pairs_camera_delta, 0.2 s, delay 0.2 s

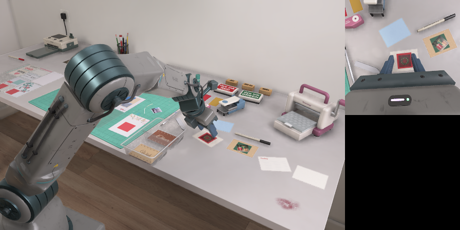R 116 48 1027, 39 56 74, 66 39 -64, 47. Camera 602, 1 -86 -52

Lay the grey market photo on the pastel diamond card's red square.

position x=-54 y=-56 z=+26 rotation rx=+0.6 ry=+5.8 rz=+2.5
